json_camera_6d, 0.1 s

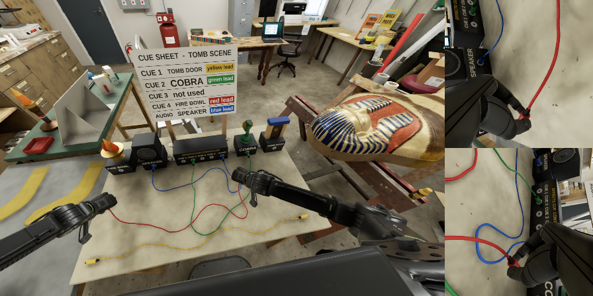R 85 145 699, 23 24 94, -90 -31 30, 2, tips 12 29 104, 14 50 106, 6 38 53, -9 36 47, -18 35 43. L -479 245 623, -56 39 74, -61 41 -68, 2, tips 13 -28 104, 13 -49 106, 6 -37 53, -9 -36 47, -18 -35 43. Base. Camera 682, 0 -65 -76
{"right": {"position": [0.085, 0.145, 0.699], "rotation": [-0.362, 0.921, -0.143, -0.903, -0.308, 0.300], "gripper": 0.002, "thumb": [0.012, 0.029, 0.104], "index": [0.014, 0.050, 0.106], "middle": [0.006, 0.038, 0.053], "ring": [-0.009, 0.036, 0.047], "little": [-0.018, 0.035, 0.043]}, "left": {"position": [-0.479, 0.245, 0.623], "rotation": [0.560, 0.828, -0.011, -0.615, 0.407, -0.676], "gripper": 0.002, "thumb": [0.013, -0.028, 0.104], "index": [0.013, -0.049, 0.106], "middle": [0.006, -0.037, 0.053], "ring": [-0.009, -0.036, 0.047], "little": [-0.018, -0.035, 0.043]}, "base": [0.000, 0.000, 0.000]}

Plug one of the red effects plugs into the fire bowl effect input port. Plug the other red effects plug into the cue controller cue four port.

{"right": {"position": [0.038, 0.141, 0.702], "rotation": [-0.189, 0.965, -0.181, -0.972, -0.158, 0.173], "gripper": 0.001, "thumb": [0.014, 0.044, 0.098], "index": [0.016, 0.034, 0.100], "middle": [0.006, 0.038, 0.053], "ring": [-0.009, 0.036, 0.047], "little": [-0.018, 0.035, 0.043]}, "left": {"position": [-0.479, 0.221, 0.642], "rotation": [0.394, 0.913, -0.109, -0.754, 0.253, -0.607], "gripper": 0.000, "thumb": [0.014, -0.043, 0.099], "index": [0.016, -0.034, 0.100], "middle": [0.006, -0.037, 0.053], "ring": [-0.009, -0.037, 0.047], "little": [-0.018, -0.035, 0.043]}, "base": [0.000, 0.000, 0.000]}
